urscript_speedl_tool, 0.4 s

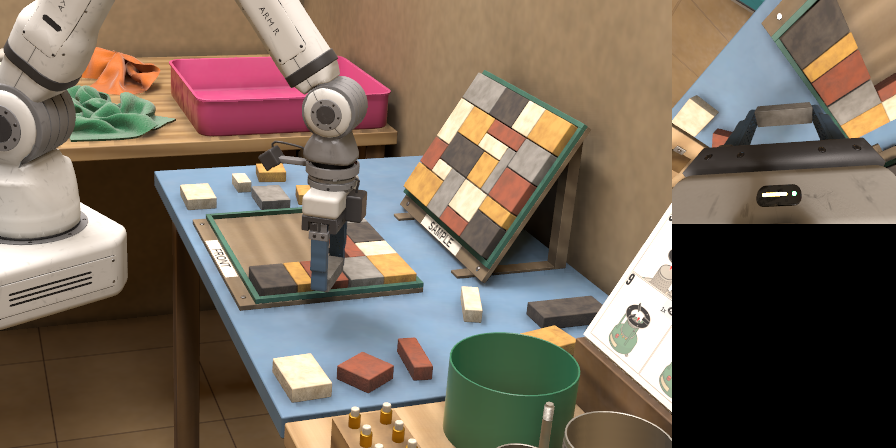R 18 586 1313, 1 100 0, 27 0 96, 76. Camera 661, 2 37 93, 100 -5 0

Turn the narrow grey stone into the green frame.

speedl(in_tool([0.047, 0.100, -0.001, 0.00, 0.00, 0.72]), a=5)
rq_move(99)
